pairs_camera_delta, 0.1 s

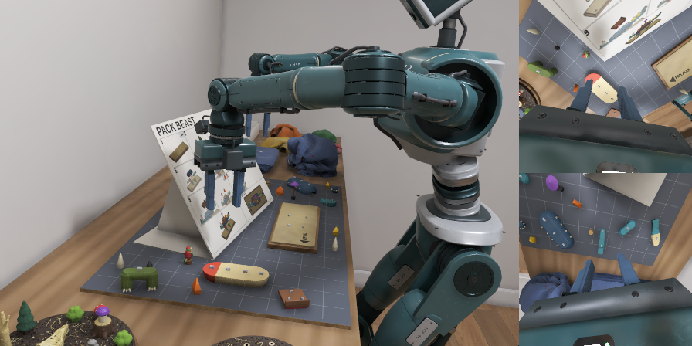R -8 -125 1475, -7 96 26, -96 1 -26, 43. L -71 56 934, -7 96 28, 90 -7 44, 45. Base. Camera 461, 7 -96 -28

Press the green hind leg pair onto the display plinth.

R: position x=-27 y=+23 z=+27 rotation rx=-1.3 ry=+21.5 rz=+6.6 grip=-13 | L: position x=-39 y=+22 z=-25 rotation rx=+1.2 ry=-20.3 rz=-5.1 grip=-12
